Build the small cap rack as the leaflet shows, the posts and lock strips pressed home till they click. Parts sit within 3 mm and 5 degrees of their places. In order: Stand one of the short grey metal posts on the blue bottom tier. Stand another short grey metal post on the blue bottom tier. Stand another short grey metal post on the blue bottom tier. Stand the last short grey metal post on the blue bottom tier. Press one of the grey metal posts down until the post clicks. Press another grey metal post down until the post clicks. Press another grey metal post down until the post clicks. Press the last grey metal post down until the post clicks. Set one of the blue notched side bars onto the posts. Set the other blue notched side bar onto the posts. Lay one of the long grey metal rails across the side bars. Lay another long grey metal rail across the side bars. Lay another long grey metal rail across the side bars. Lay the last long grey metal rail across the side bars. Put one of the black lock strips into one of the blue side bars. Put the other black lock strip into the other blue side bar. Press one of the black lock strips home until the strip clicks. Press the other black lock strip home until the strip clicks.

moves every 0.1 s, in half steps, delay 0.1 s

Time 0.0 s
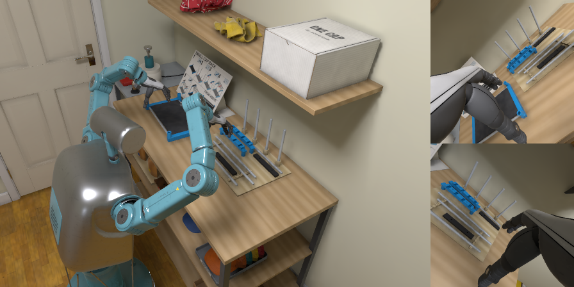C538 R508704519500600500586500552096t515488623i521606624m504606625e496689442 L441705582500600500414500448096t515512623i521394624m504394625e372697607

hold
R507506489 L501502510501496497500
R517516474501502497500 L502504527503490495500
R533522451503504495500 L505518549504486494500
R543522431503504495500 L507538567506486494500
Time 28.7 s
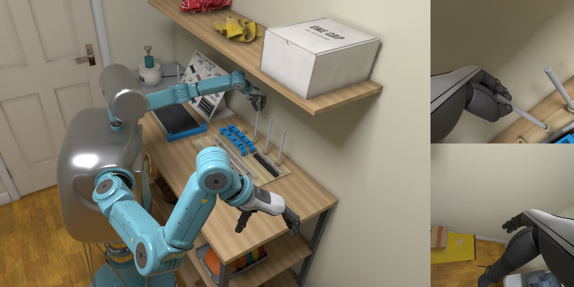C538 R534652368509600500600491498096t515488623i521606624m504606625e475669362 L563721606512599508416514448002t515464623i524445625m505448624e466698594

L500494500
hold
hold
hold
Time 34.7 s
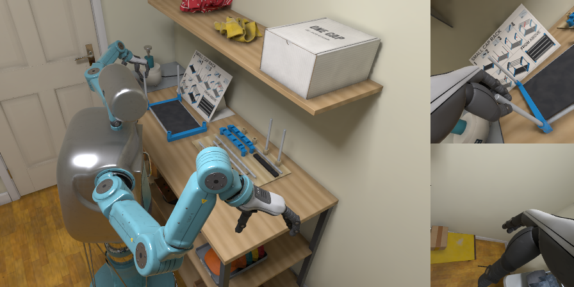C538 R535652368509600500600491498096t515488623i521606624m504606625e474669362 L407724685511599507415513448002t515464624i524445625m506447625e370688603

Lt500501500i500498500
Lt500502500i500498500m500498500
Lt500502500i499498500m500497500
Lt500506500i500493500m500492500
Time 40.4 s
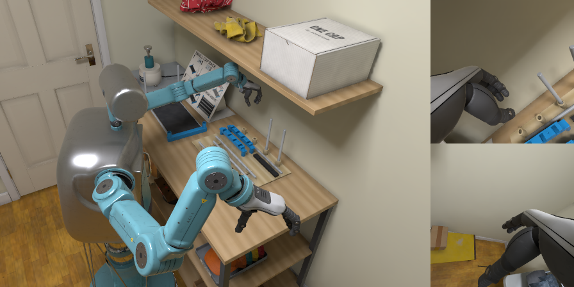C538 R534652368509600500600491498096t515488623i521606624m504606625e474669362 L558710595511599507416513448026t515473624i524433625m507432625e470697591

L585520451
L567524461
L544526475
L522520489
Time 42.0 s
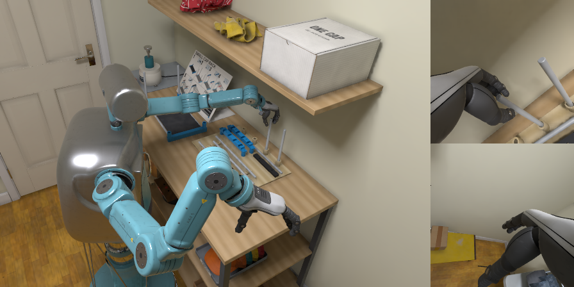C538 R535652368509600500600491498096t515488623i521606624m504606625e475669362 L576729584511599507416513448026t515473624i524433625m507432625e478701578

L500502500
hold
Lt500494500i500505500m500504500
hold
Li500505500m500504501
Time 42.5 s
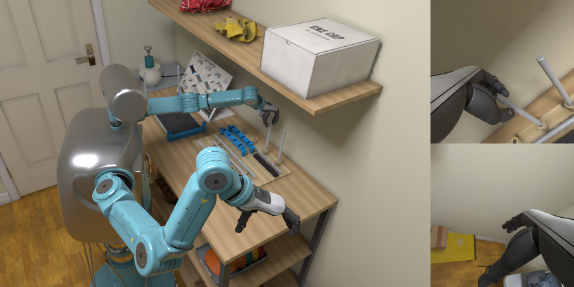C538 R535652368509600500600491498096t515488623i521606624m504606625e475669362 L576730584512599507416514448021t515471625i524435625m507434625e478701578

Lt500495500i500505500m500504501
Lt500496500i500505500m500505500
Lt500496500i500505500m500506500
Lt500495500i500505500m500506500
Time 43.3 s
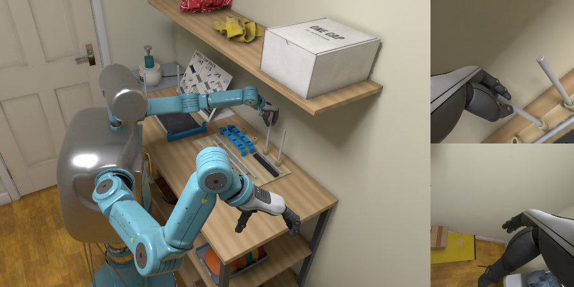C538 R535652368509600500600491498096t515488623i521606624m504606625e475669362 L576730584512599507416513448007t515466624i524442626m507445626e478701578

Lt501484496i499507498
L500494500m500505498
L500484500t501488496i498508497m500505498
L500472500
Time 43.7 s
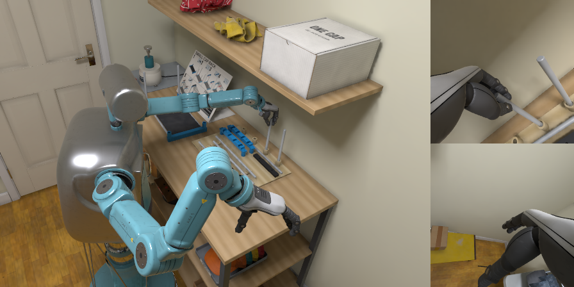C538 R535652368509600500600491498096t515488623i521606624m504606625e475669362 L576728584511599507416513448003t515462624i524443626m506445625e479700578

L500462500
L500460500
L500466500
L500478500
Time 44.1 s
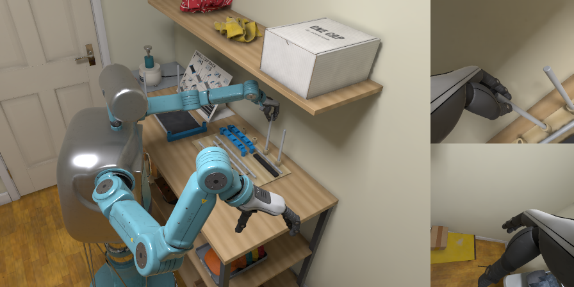C538 R534652368509600500600491498096t515488623i521606624m504606625e475669362 L576721584511599507416513448003t515462624i524443626m506445625e479697577

L500490500
hold
hold
hold
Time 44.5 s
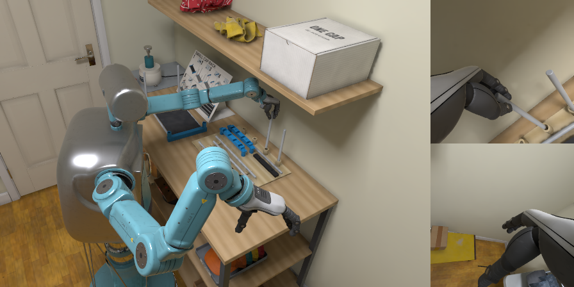C538 R535652368509600500600491498096t515488623i521606624m504606625e475669362 L576719584511599507416513448003t515462624i524443626m506445625e480696577

L489482510500508500500
L474466523500516500500
L450464541499520498500
L433474551499520498500
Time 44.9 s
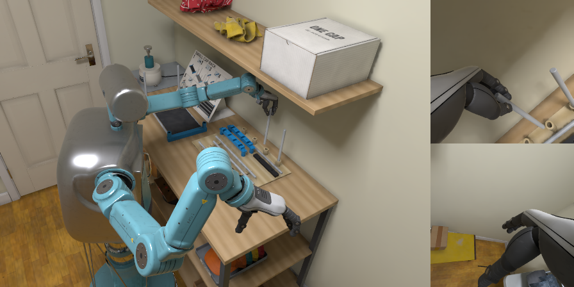C538 R535652368509600500600491498096t515488623i521606624m504606625e475669362 L570714589513599506411514456003t515462624i524443626m506445625e475696584

L418482558500520500500t502487495i498509496
L412486558500518500500t502485495i497510496m500506497
L409490557500516500500t502484494i497511496
L409492555498514501500t503483494m499507497e413504562
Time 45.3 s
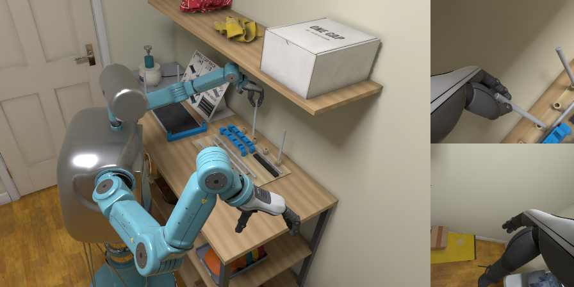C538 R535652368509600500600491498096t515488623i521606624m504606625e475669362 L555711599514599505407515467003t515462624i524443625m507445625e463699597

L409494555498512501500e409496557
L409494555498512501500
L408496553499512503500
L408496553499510503500
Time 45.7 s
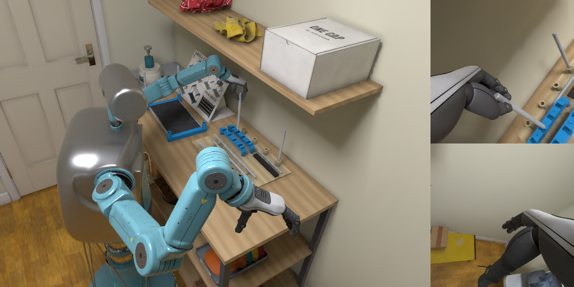C538 R535652368509600500600491498096t515488623i521606624m504606625e474669362 L534710612514599503404515477002t515462624i524443626m506446625e439699611

L409498551500508500500
L407500551500508500500
L407500551499508503500
L409502551499508503500
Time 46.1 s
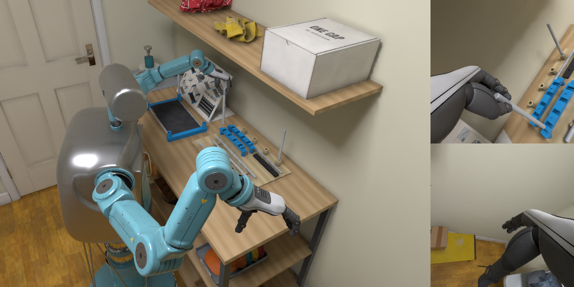C538 R534652368509600500600491498096t515488623i521606624m504606625e474669362 L516710622515599502403515482002t515462624i524443626m506446625e422695616

L411506548498508501500t502483494i498512495
L414512545498506501500e406420482
L431520535500504500500e433450482
L457526523500504500500e460476488
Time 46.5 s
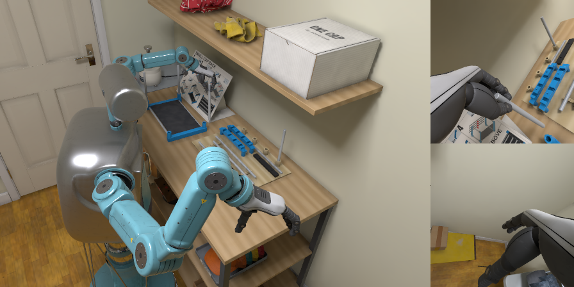C538 R534652368509600500600491498096t515488623i521606624m504606625e474669362 L498711631514599501402514487002t515462624i525444625m506446625e400678615

L480520511
L493508504
L497502499499500503500
hold
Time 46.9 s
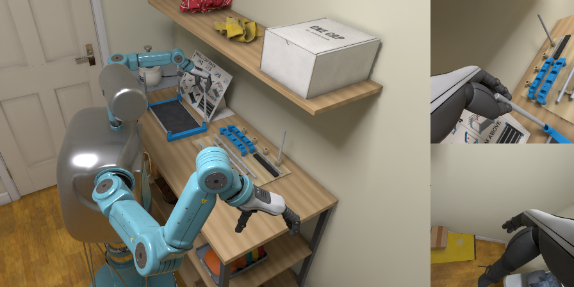C538 R535652368509600500600491498096t515488623i521606624m504606625e474669362 L494715634514599501402514488002t515462624i525444625m506446625e395675613

L502500499
hold
hold
L500506500501500502500
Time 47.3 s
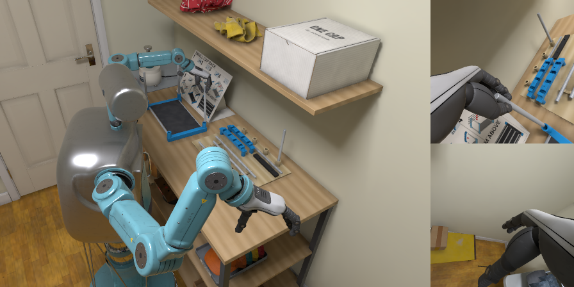C538 R535652368509600500600491498096t515488623i521606624m504606625e474669362 L494715634513599500402513488002t515462624i525444625m506446625e395675613

L500510500501500504500t503483493i496512495m500505497
L502512499
L502512499
L500512500
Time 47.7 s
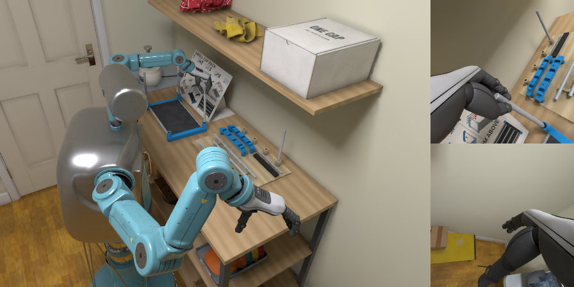C538 R535652368509600500600491498096t515488623i521606624m504606625e474669362 L494717633512599501401512488002t515462624i524444625m506446625e396676613

L498510501
L500508500
hold
L500502500
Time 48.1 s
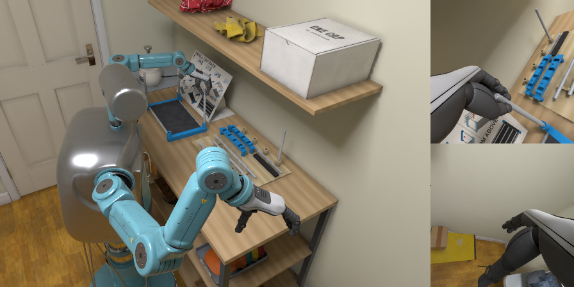C538 R535652368509600500600491498096t515488623i521606624m504606625e474669362 L494719633512599501401512488002t515462624i524443625m506446625e396676613

hold
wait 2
L500504500
L500510500
L500518500
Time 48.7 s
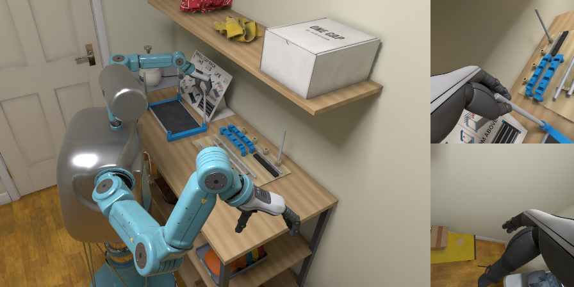C538 R535652368509600500600491498096t515488623i521606624m504606625e474669362 L494720633512599501401512488002t515462624i524443625m506446625e396676613

L500522500
L500520500i497513495m501504498
L500514500t503487496i498510496m500503499
L500508500t501496499i499504499m500501500
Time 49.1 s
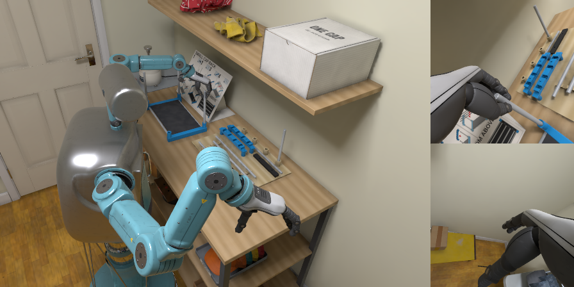C538 R535652368509600500600491498096t515488623i521606624m504606625e474669362 L494724633512599501401512488002t515462624i523443626m506446625e396676613

Lt500501500i500500499m499500500
Lt500501500i500499500m500499500
Lt500501500i500498500m500498500
Lt500502500i500498500m500497500
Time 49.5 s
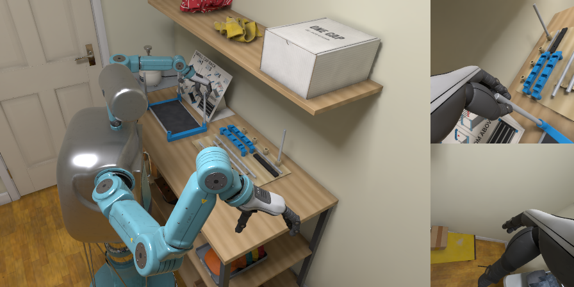C538 R535652368509600500600491498096t515488623i521606624m504606625e474669362 L494724633512599501401512488006t515464624i524441626m505445625e396676613

Lt500506500i499495500m500493500
Lt500511500i500490499m500487500
Lt500509500i500492500m501489500
Lm501494500
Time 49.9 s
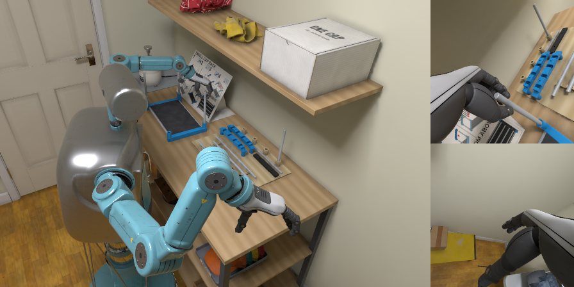C538 R535652368509600500600491498096t515488623i521606624m504606625e474669362 L494724633512599501401512488017t515469624i523436626m505438625e396676613

Li500499500
hold
hold
hold
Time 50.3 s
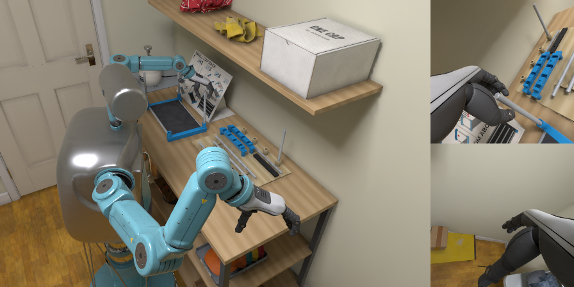C538 R535652368509600500600491498096t515488623i521606624m504606625e474669362 L494724633512599501401512488028t515475624i524432625m506432625e396676613

hold
L500478500t500499500
L500456500t501495499i500502500m500502500
L500444500t500499500i500501500m500501500
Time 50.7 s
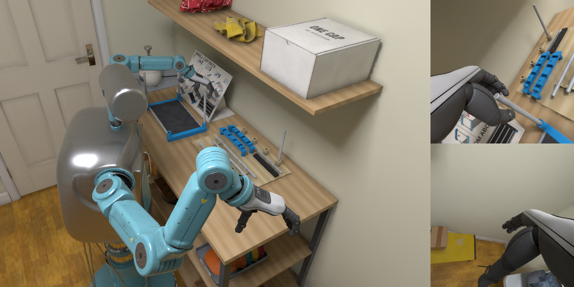C538 R535652368509600500600491498096t515488623i521606624m504606625e474669362 L494721633512599501401512488028t515474624i524432625m506432625e396676613

L502442499
L507446496
L517456486t500501500
L541472470499500498500
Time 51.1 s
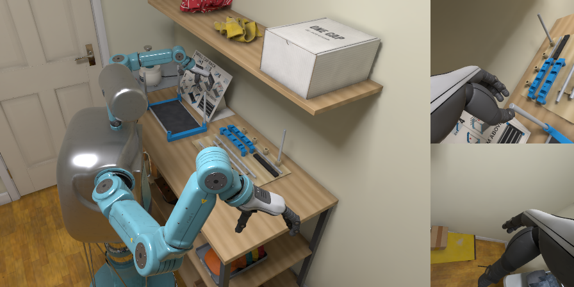C538 R534652368509600500600491498096t515488623i521606624m504606625e474669362 L495710633512599501401512488025t515473624i524433625m506433625e398677614

L563486454
L578496443501500497500
L585502439501500497500
L587504438501500496500
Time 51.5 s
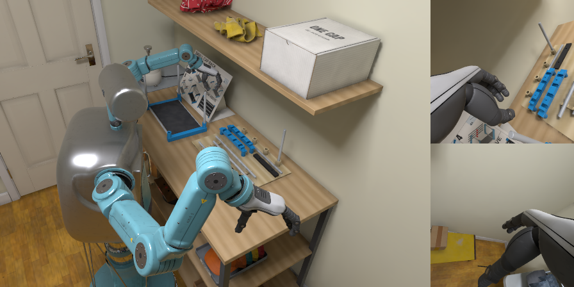C538 R535652368509600500600491498096t515488623i521606624m504606625e474669362 L509707623513599501402513488026t515474624i524433625m506433625e414690616

L587506438
L586506436501500497500
L586506436501500497500
L585506437
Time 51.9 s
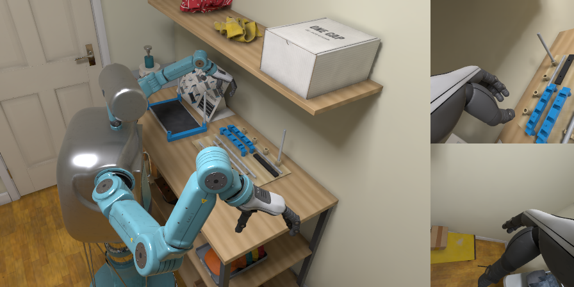C538 R535652368509600500600491498096t515488623i521606624m504606625e474669362 L527708609515599501402515488026t515474624i524433625m506433625e436700612

L585506437501500497500
L586506436501500496500
L586506436
L584506435501502496500
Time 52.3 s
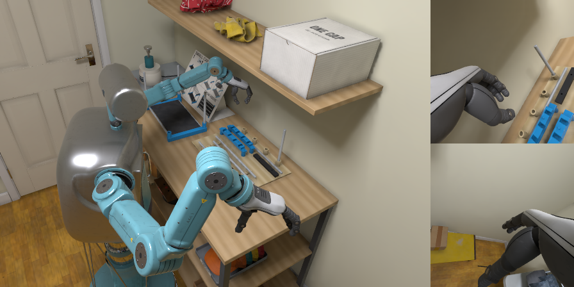C538 R535652368509600500600491498096t515488623i521606624m504606625e474669362 L545709596516599502402517488026t515474624i524433625m506433625e454703603

L584506435
L585506437501500496500
L585504437
L585504437501500496500
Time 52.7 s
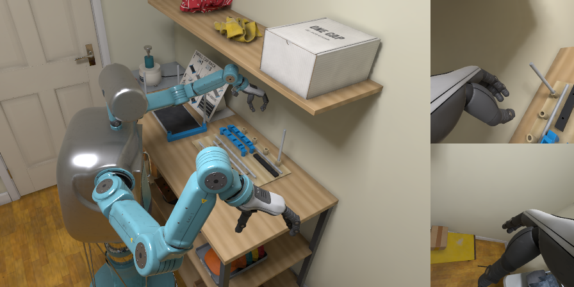C538 R535652368509600500600491498096t515488623i521606624m504606625e474669362 L563711582518598502402518489026t515474624i524433625m506433625e470701590

L585506437501500496500
L583510437501500496500
L579514438503500495500
L560522453502500493500
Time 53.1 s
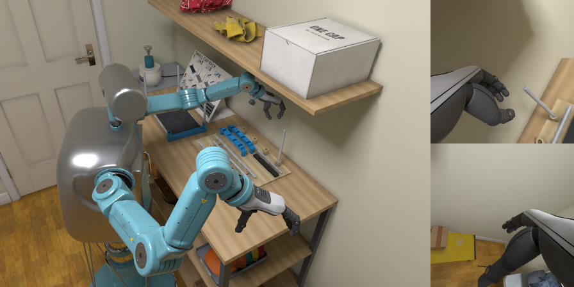C538 R535652368509600500600491498096t515488623i521606624m504606625e474669362 L581712569520598502403520489026t515474624i524433625m506433625e482695573

L541526470
L522520489
hold
hold
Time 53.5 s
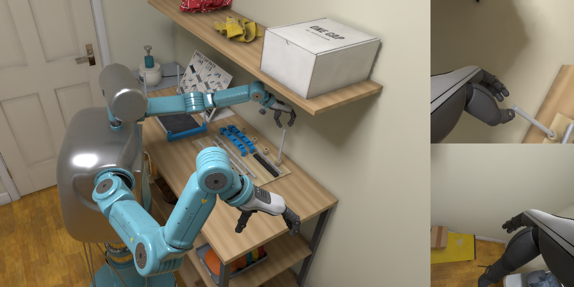C538 R535652368509600500600491498096t515488623i521606624m504606625e474669362 L588716563523597503403523489026t515474624i524433625m506433625e485694566

L498500501499500498500
hold
hold
hold
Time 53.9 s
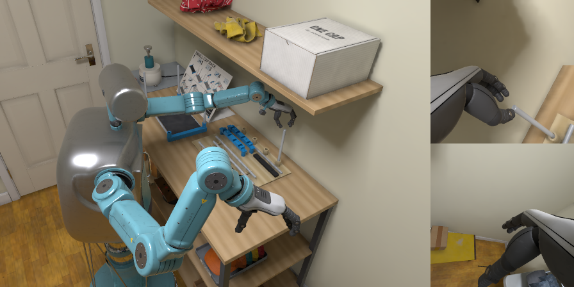C538 R535652368509600500600491498096t515488623i521606624m504606625e474669362 L588716563523597503403524489026t515474624i524433625m506433625e484695567

L500508500
L500518500
L500534500
L500544500
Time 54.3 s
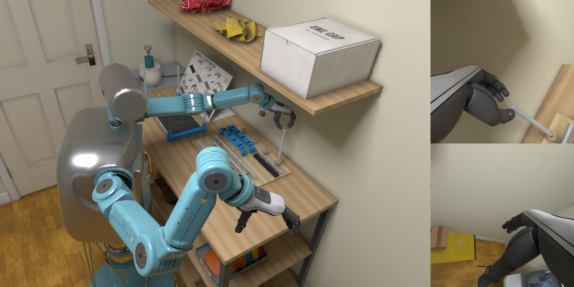C538 R534652368509600500600491498096t515488623i521606624m504606625e474669362 L588720563524597503403524489026t515474624i524433625m506433625e484697567

L500548500
L500542500e494518508
L500532500
L500518500
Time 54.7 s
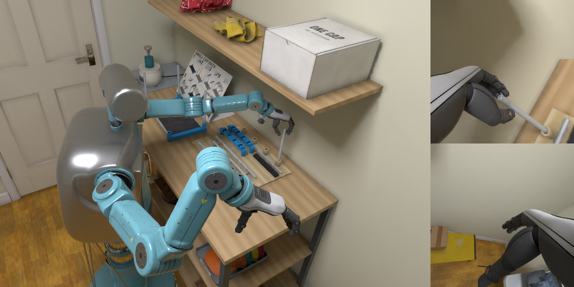C538 R535652368509600500600491498096t515488623i521606624m504606625e474669362 L588728563523597503403524489026t515474624i524433625m506433625e483701568

L500508500
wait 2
Lt500498500i500502500m500502500
Lt500496500i500504500m500504500
Lt500496500i500504500m500504500
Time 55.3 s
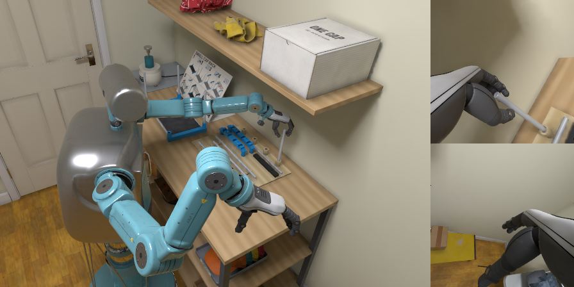C538 R535652368509600500600491498096t515488623i521606624m504606625e474669362 L588730563523597503403524489024t515473624i524434625m506434625e483702569

Lt500496500i500505500m500504500
Lt500496500i500505500m500504500
Li500505500m500504500
Lt500496500i500505500m500505500
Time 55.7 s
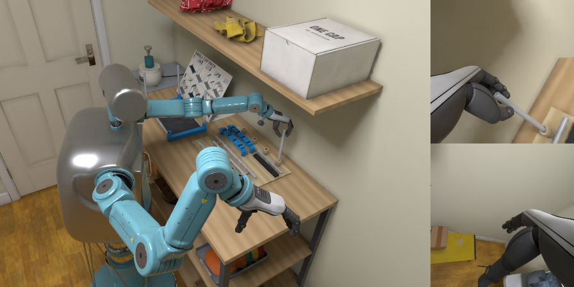C538 R535652368509600500600491498096t515488623i521606624m504606625e474669362 L588730563523597503403524489013t515468624i524440625m506439625e483702569

Lt500496500i500505500m500505500
Lt500496500i500505500m500505500
Lt500501500i500501500m500505500
Lt500496499i499502499m500501499
